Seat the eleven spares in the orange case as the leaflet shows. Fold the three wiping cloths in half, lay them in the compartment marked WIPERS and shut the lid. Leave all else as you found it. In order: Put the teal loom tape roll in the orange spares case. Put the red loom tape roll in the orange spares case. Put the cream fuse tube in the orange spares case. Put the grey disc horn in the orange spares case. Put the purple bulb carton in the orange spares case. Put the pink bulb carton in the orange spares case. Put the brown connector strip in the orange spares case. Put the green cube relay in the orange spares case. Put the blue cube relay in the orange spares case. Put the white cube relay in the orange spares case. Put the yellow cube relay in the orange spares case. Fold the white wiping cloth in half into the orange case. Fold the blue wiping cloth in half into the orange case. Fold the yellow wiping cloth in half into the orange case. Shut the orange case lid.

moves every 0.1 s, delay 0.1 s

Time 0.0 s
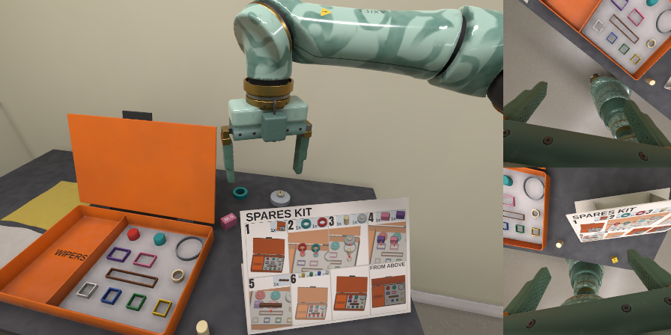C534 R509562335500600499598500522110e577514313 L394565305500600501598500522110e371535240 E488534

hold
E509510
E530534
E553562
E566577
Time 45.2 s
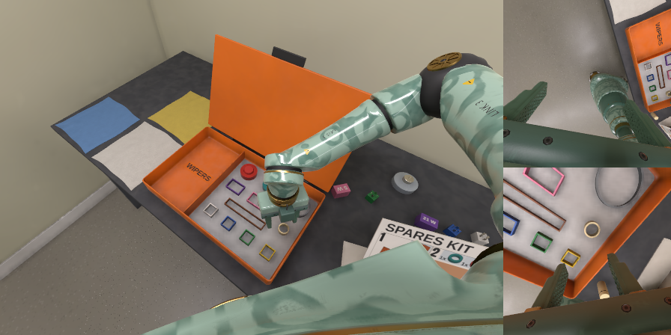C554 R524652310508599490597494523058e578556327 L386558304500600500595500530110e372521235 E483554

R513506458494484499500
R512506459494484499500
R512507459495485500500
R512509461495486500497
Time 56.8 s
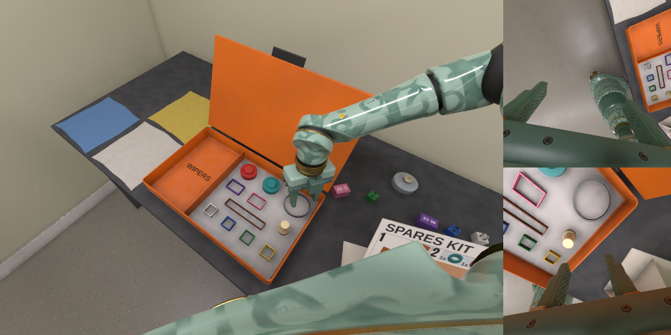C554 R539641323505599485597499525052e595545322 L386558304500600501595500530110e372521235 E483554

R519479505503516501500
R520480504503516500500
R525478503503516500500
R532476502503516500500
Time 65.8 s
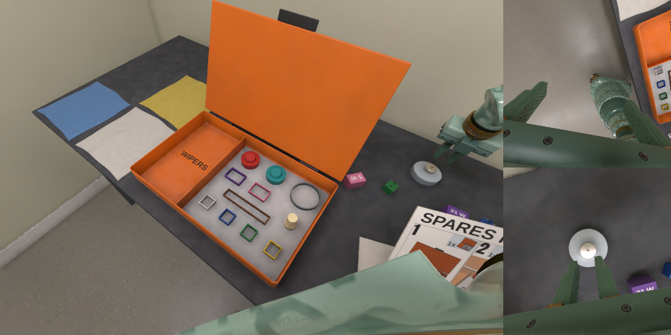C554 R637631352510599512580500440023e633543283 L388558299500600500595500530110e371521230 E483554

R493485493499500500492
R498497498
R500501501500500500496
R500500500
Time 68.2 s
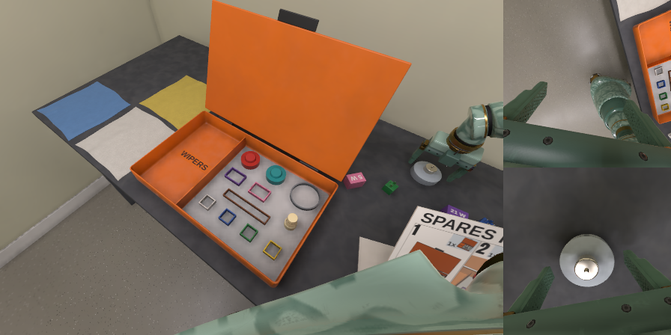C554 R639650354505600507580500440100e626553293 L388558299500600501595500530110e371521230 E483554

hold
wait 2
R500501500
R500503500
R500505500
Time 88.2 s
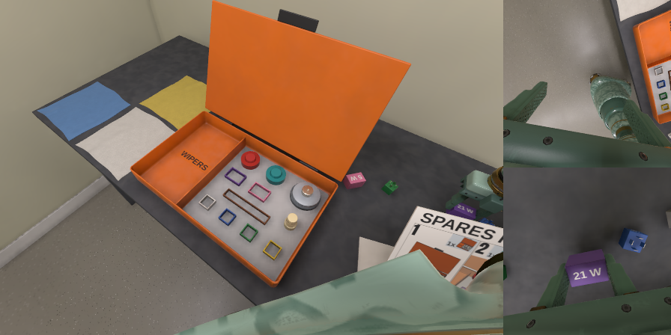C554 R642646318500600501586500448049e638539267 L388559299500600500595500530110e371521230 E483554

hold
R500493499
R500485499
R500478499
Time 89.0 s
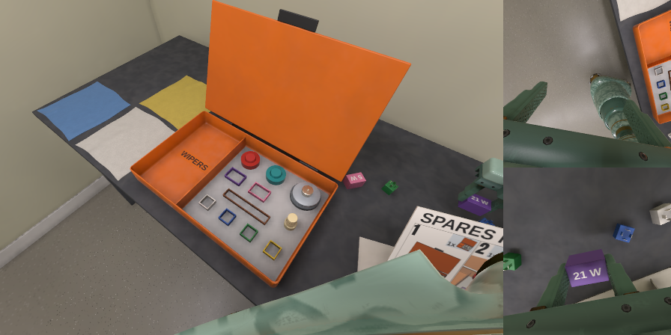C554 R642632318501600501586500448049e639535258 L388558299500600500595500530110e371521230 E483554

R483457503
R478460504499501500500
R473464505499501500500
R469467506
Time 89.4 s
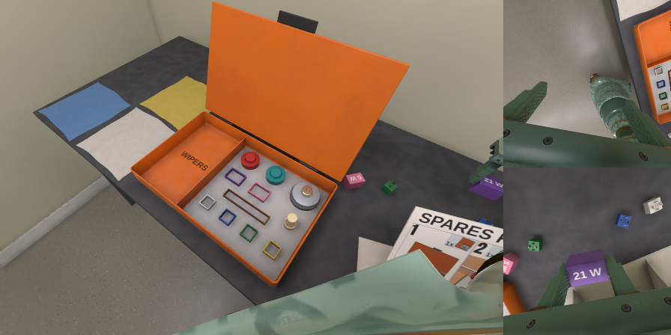C554 R634614320501600500585500447049e639532253 L388559299500600501595500530110e371521230 E483554

R465471504499501501500
R460476502e500501505
R457482501500501501500e500505508
R455487500e500505512
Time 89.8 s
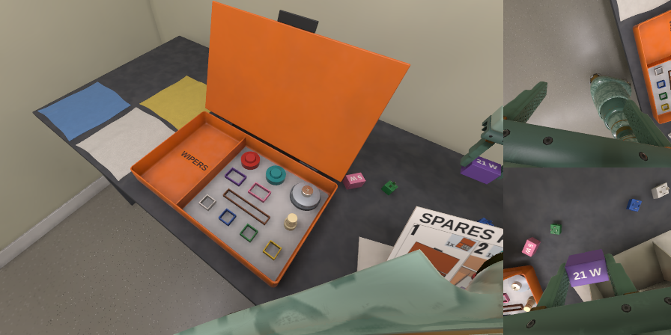C554 R619600321500600500584500446049e639530253 L388559299500600501595500530110e371521230 E483554

R454490500500501500500e500505517
R454493499
R454495499499501501500
R454497500
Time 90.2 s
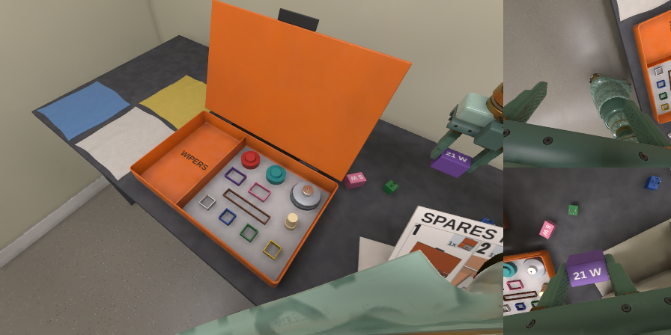C554 R599595321501600500583499445049e639532261 L388558299500600500595500530110e371521230 E483554

R454500502500501501500
R455504505
R455508507500501501500
R456512509
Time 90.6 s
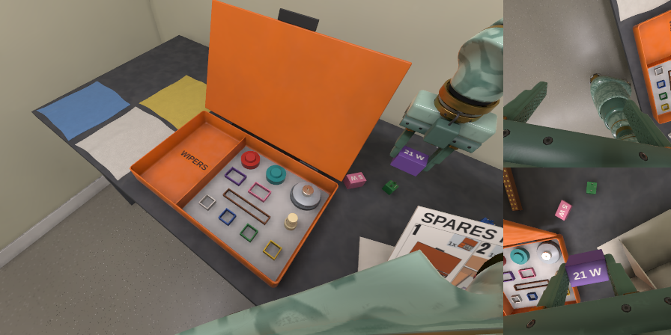C554 R579595322500600500582500443049e635537277 L388558299500600501595500530110e371521230 E483554

R458515510
R459516511500501500500e475515540
R460517512
R459517512
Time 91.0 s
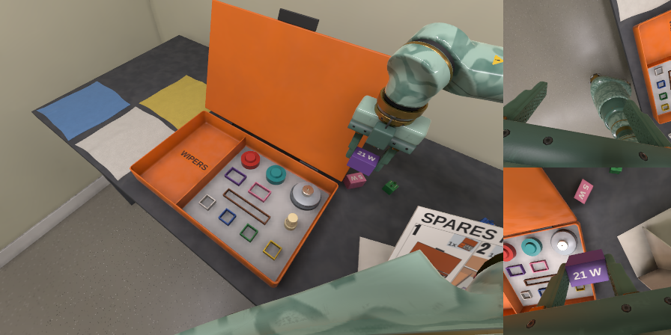C555 R560602326500600500582500442049e625545296 L388558299500600500595500530110e371521230 E483554

R459518511
R460517512501501500500
R460517512
R460517512
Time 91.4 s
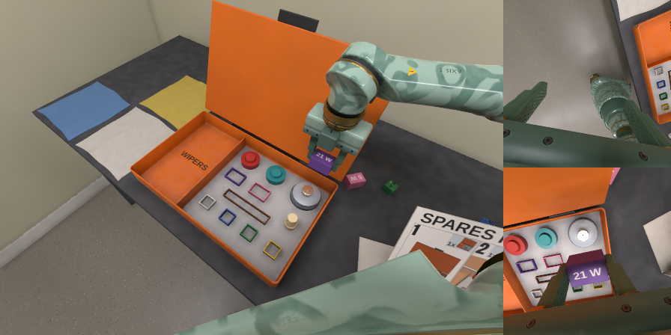C555 R541610331501600500581499442049e610553310 L388559299500600500595500530110e371521230 E483554

R460518512
R460518513500501501500
R460517513
R461517515
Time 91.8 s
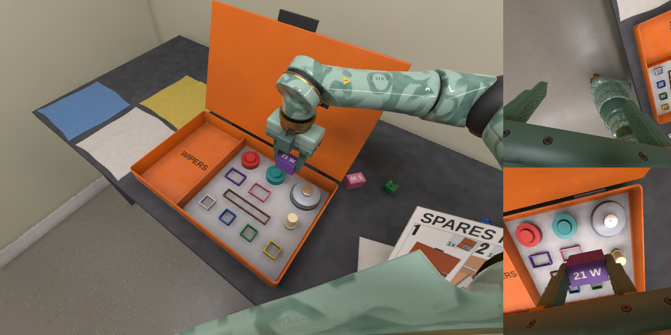C555 R523618337501600499580499441049e593559320 L388559299500600500595500530110e371521230 E483554

R462517517501500500500
R462517518
R463518519
R465522519
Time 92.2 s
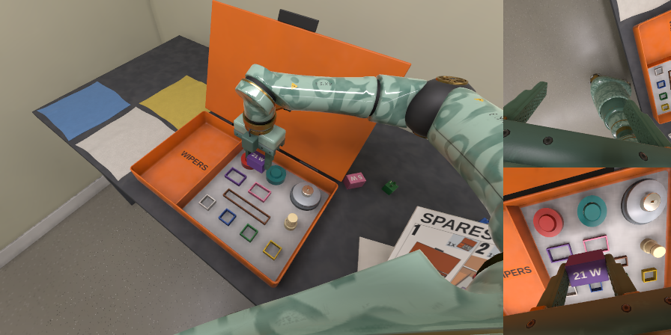C555 R505626344501600500580499440049e574564324 L388559299500600500595500530110e371521230 E483554

R470525517
R481527512
R491528507
R497524504e492516493
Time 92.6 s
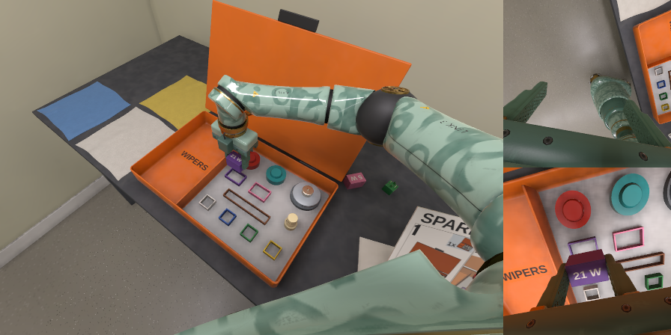C555 R492637350501600499580499440049e558568323 L388559299500600500595500530110e371521230 E483554

R500517502
R501509501
hold
hold
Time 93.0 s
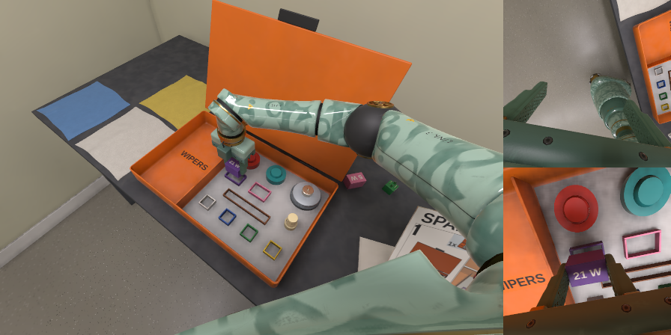C555 R491644351501600500580499440049e555573321 L388558299500600500595500530110e371521230 E483554

hold
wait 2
R500500499
R500501499
R500503499
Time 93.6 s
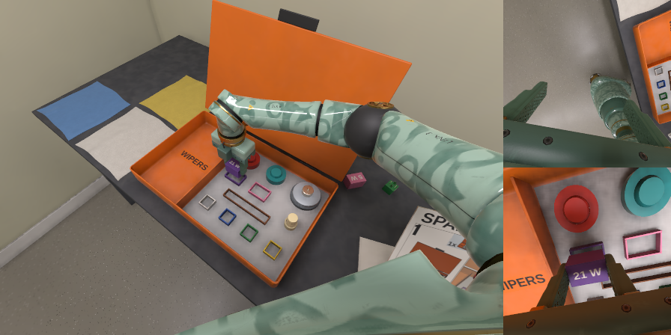C555 R491644351500600500580500440049e555573321 L388558299500600500595500530110e371521230 E483554

R501503499
R501503498
R500504498
R500504499
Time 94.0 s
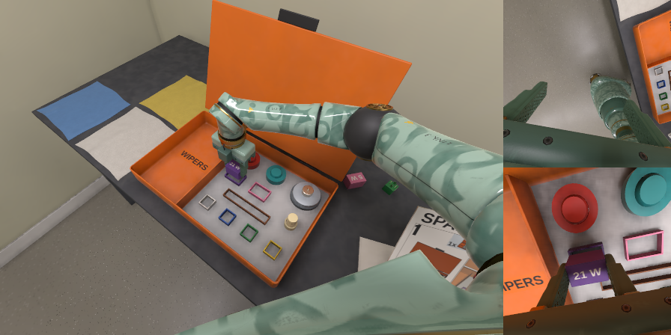C555 R491646351500600500580500440049e555574321 L388558299500600500595500530110e371521230 E483554

R500504500
R500503500
R500503499
R500504499
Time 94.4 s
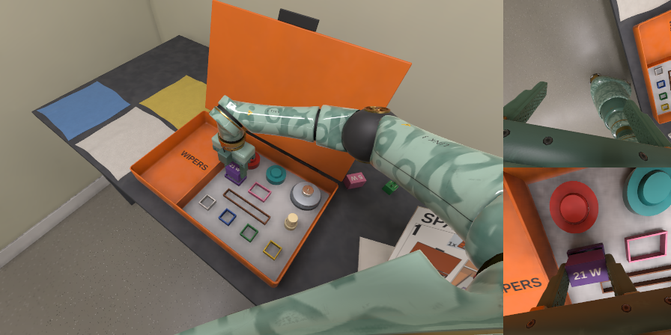C555 R491648351500600500580500440049e554575320 L388558299500600500595500530110e371521230 E483554

R501504500
R501503500
R500503500
R500504500
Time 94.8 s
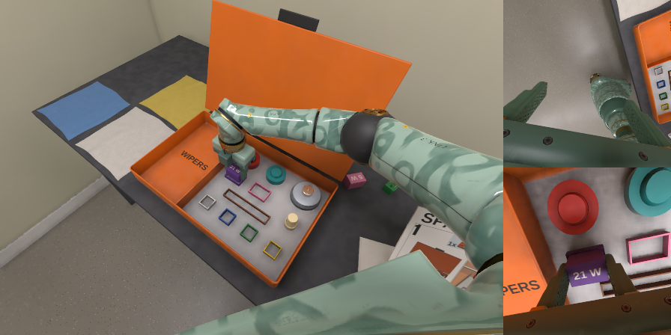C555 R491650351500600500580500440049e554575320 L388558299500600500595500530110e371521230 E483554

R500504499
R500504499
R500504500
R500503500
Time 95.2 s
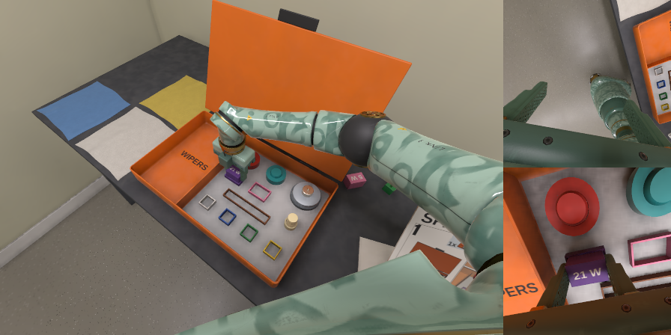C555 R491652350500600500580500440049e553576319 L388558299500600500595500530110e371521230 E483554

hold
hold
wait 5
R500499499500500500513
hold
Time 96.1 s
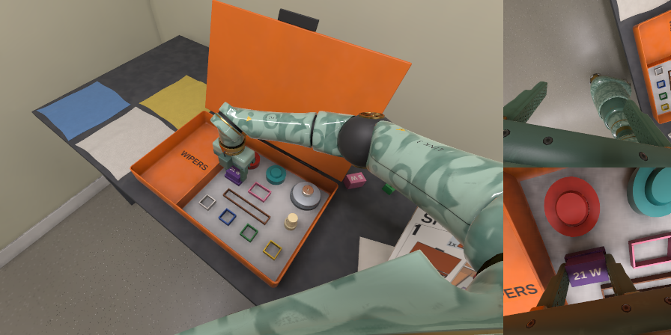C554 R491652351501600500580500440049e553577319 L388558299500600500595500530110e371521230 E483554

hold
R501500500
hold
hold
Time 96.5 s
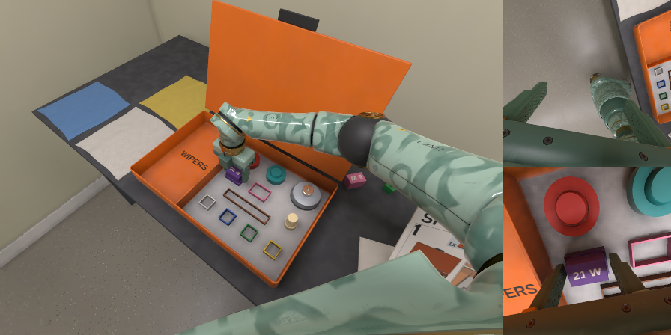C555 R491652350501600500580499440062e553577319 L388558299500600500595500530110e371521230 E483554

R500498500
R500493500
R500486499
R501478499
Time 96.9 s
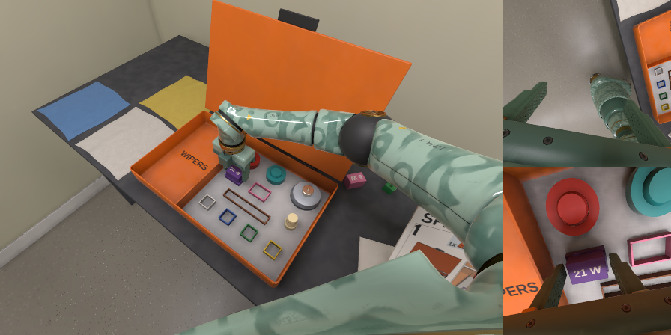C555 R491650350501600500580500440062e553576319 L388558299500600500595500530110e371521230 E483554

R502472499500501500500
R507470496500505500500
R513471493500509500500
R518476490500513501500
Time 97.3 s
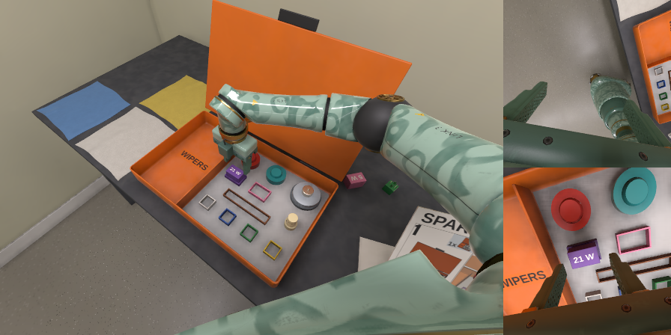C555 R493638349501600500577500436062e558570322 L388558299500600500595500530110e371521230 E483554

R522481488500517501500
R524485487499518500500
R523486487499518500500
R523486487499518500500e526501495
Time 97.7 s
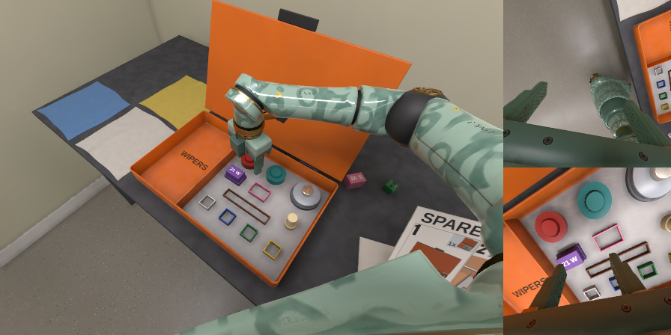C555 R503630344500600501559501419062e570568323 L388558299500600500595500530110e371521230 E483554

R524485487499518500500
R524485487500518500500
R524485487500518500500
R524485487499518500500
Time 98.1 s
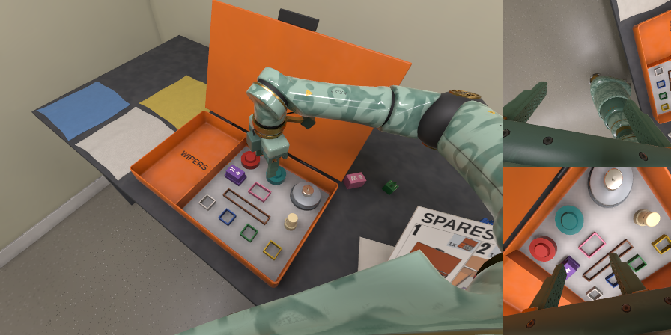C555 R513623339499600501534501406062e582567321 L388558299500600500595500530110e371521230 E483554

R524486487499518500500
R524486488499518500500
R525485488499517499500
R526485489500517499500
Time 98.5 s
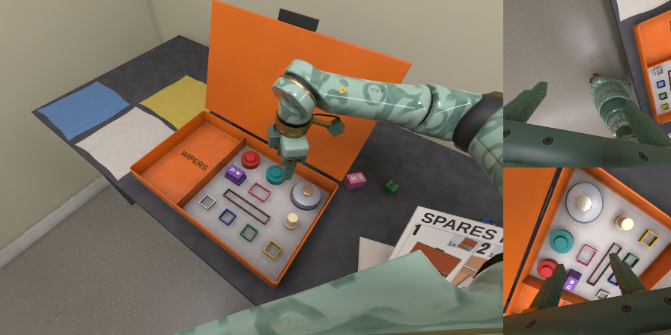C555 R524616333499600500507500400062e594565317 L388558299500600500595500530110e371521230 E483554

R527485489500518500500
R529484489499518500500
R530484489499517499500
R530484490499517499500
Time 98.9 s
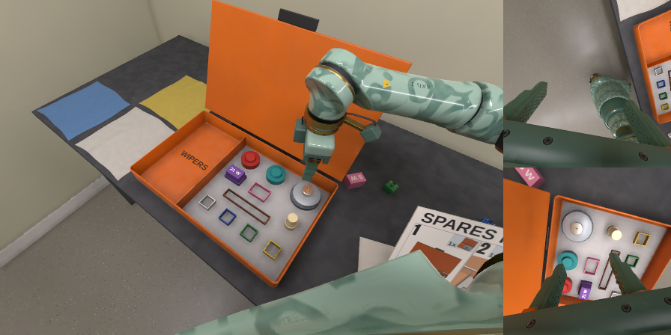C555 R537609329500600500480500402062e605562312 L388558299500600500595500530110e371521230 E483554

R530484490499518499497
R530484490499518499500
R530484491499518499500
R531484491498517499500
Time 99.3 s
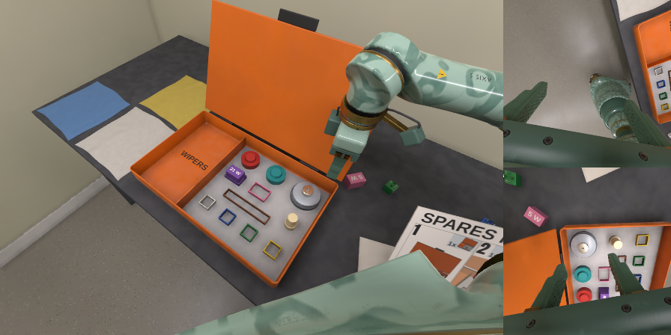C555 R550602325501600499454500411059e617556304 L388558299500600500595500530110e371521230 E483554

R531484491499517499500
R530484491499518499500
R530484490499518499500
R531484490499518499500
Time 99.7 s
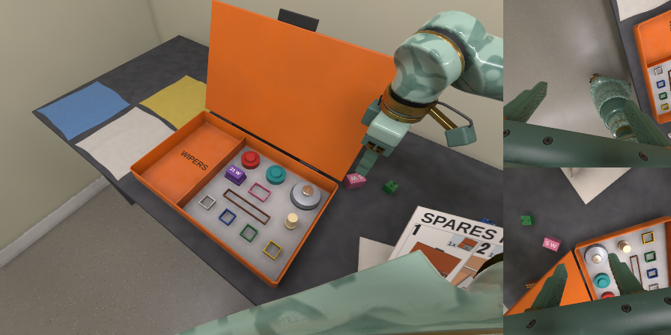C554 R564595321502600497431499428059e627548293 L388558299500600500595500530110e371521230 E483554

R531485491499517499500
R530486493499517499500
R529488495499518500500
R528492499499518500500
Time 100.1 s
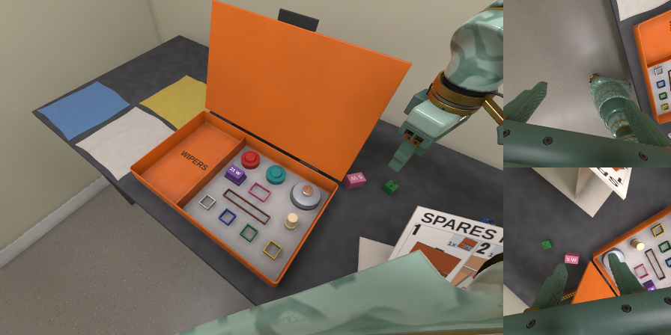C554 R577589317502600496414499449059e634536279 L388558299500600501595500530110e371521230 E483554

R525496502499518499500
R521499504498517500500
R517501504497517501497
R515502505497517501496
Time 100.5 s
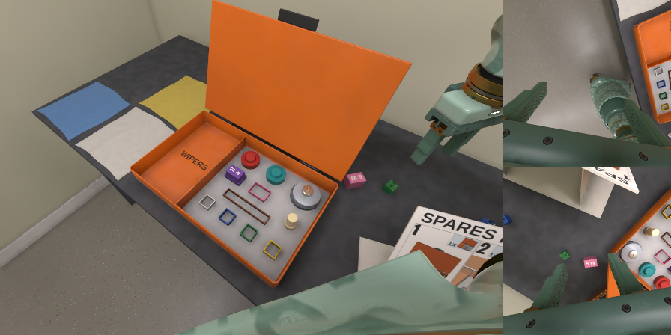C554 R588587318500600493403498474058e637529270 L388558299500600501595500530110e371521230 E483554

R514503507497518500500
R514505508497518500500
R514506509497517501500
R514507511498517501500
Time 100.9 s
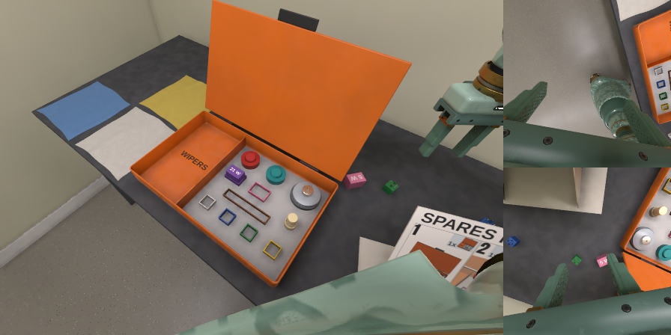C555 R594589322496599488400497502055e637528269 L388558299500600501595500530110e371521230 E483554

R513507511498517501500
R513507511497517501500
R514508511497517500500
R513508511497518500500
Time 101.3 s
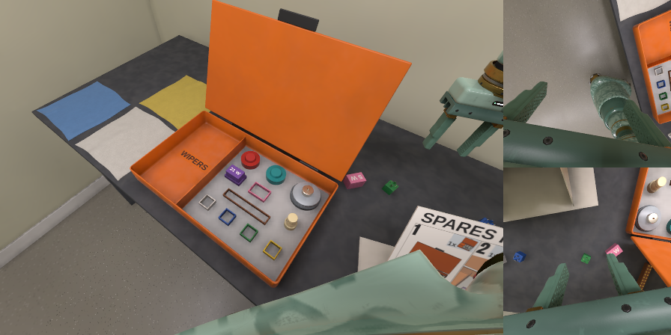C554 R600593327491599486404496528055e637529270 L388558299500600501595500530110e371521230 E483554

R513507512498518501500
R513507512498517501500
R512508511497517501500
R510508511497517501500
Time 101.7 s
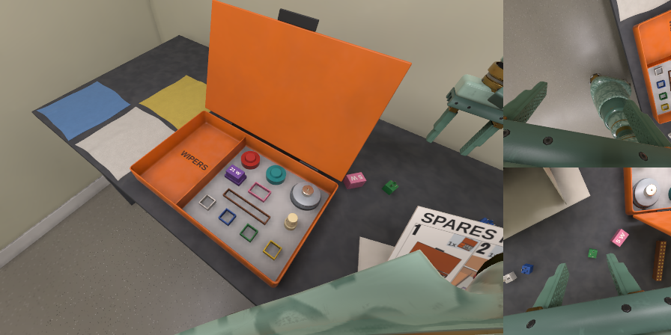C554 R605596332486598485415496553055e636531273 L388558299500600501595500530110e371521230 E483554

R509508510497517500497
R506509509498517500497
R504510510498518501500
R501513511497518502500
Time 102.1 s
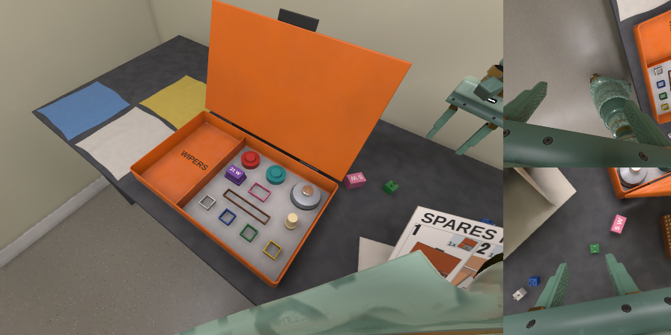C554 R609600337481597485433498574052e636534275 L388558299500600501595500530110e371521230 E483554

R497518513497517502500
R489525514498517503500
R480530514499516504500
R473532512499515504500
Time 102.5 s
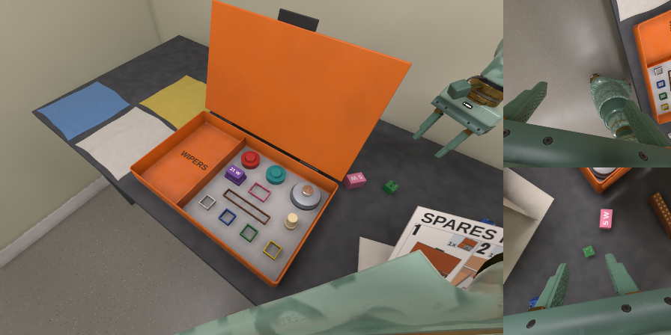C555 R605610343473595487455500589052e634539280 L388558299500600501595500530110e371521230 E483554

R471533510499515504500
R471535507499513504500
R473536505499511503500
R479533502500506502500
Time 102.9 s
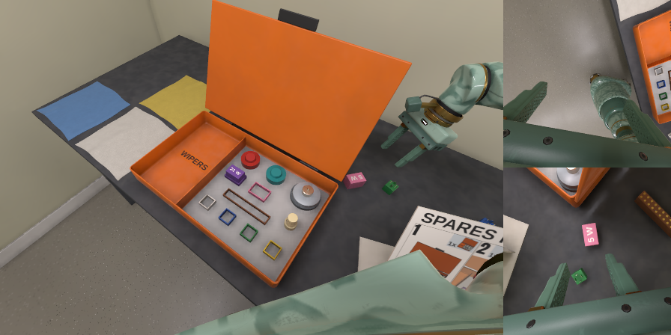C555 R593625347465593491475500597052e631547286 L388558299500600501595500530110e371521230 E483554

R485528500
R490520499
R494514499
R497507500
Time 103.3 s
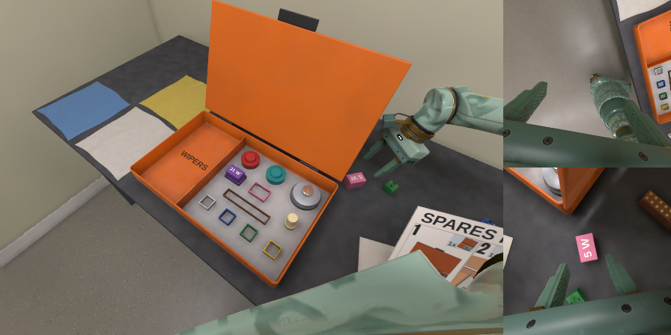C555 R587637347463593492478500598052e628554289 L388558299500600500595500530110e371521230 E483554

R499502500
hold
hold
R498503499500501500497
R496507498500501500496
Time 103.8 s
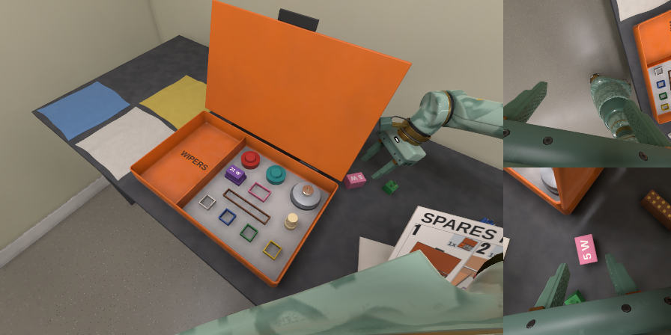C554 R586638347463593492478499598052e627555290 L388558299500600501595500530110e371521230 E483554

R494511498
R493513498500500499500
R493515498
R493515498
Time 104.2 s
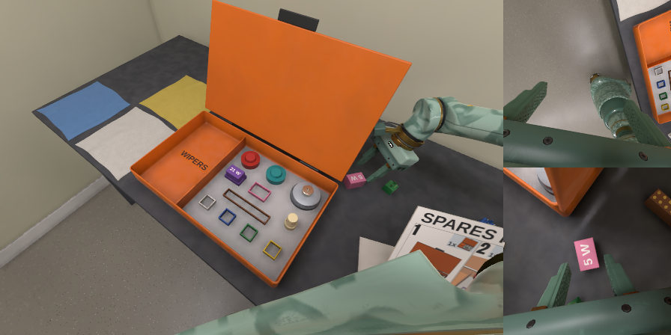C555 R584643346464593492479500598048e626557291 L388558299500600500595500530110e371521230 E483554

R494515498
R494515498
R495512499500500500500
R496508499
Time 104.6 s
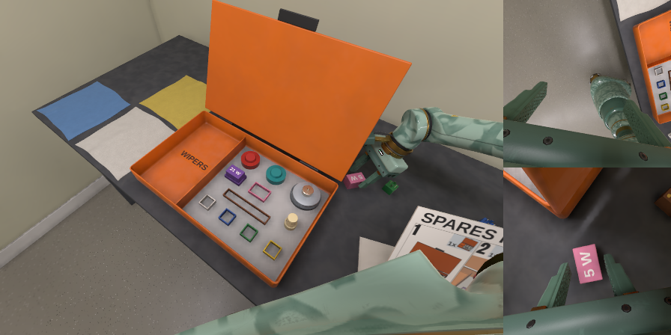C554 R581650345464593492479500598048e624561292 L388558299500600500595500530110e371521230 E483554

R498504499
R500501500
hold
hold
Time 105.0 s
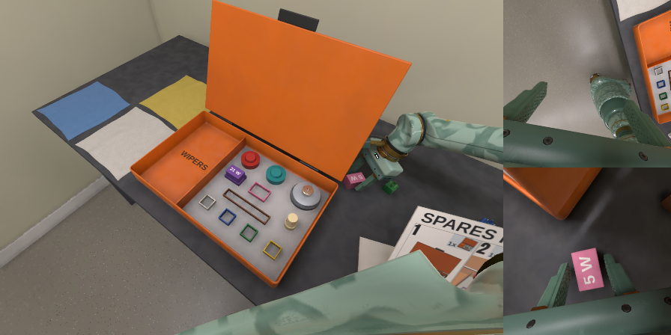C554 R580652345464593492479500598048e623563293 L388558299500600501595500530110e371521230 E483554

R500500500500500500497
hold
hold
R500499499500500500497
hold
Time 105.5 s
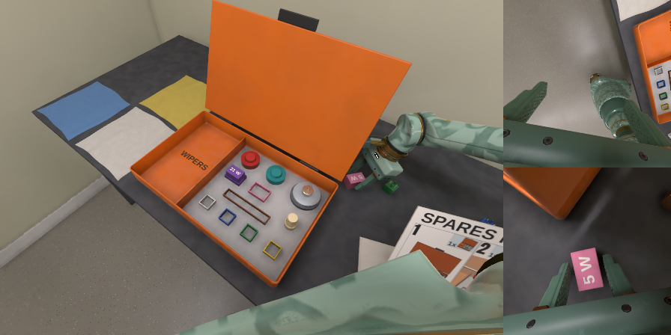C555 R580652345464593492479500598045e623563293 L388558299500600500595500530110e371521230 E483554

R500500500500500500497
R500500500
R500499500500500500497
hold
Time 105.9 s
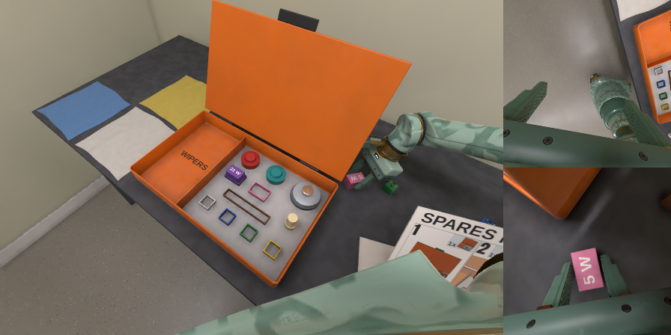C555 R580652345464593492479500598039e623563293 L388558299500600500595500530110e371521230 E483554

R500500499500500500497
hold
R500500500500500500497
hold
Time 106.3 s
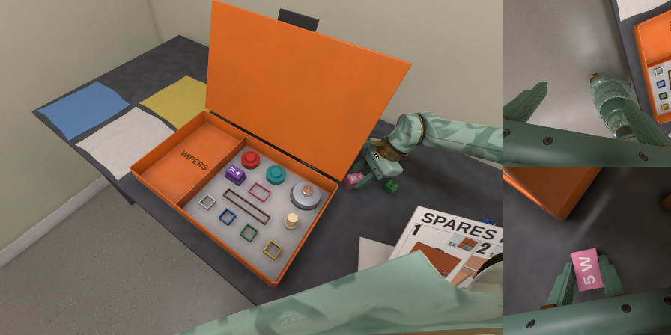C554 R580652345464593492479500598033e623563293 L388558299500600500595500530110e371521230 E483554

R500499500500500500497
hold
hold
R501497500
R502495500
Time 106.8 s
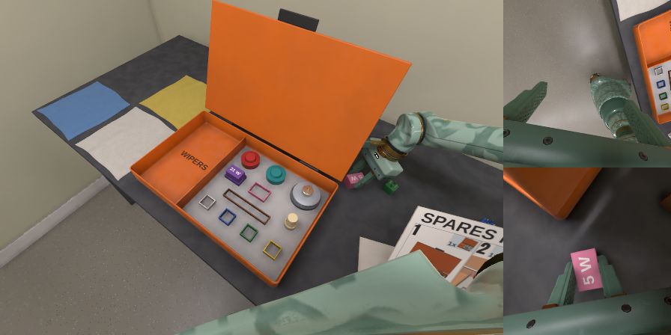C555 R580652345464593492479500598031e623563293 L388558299500600500595500530110e371521230 E483554

R503492500
R504490500
R504489501
R504489501
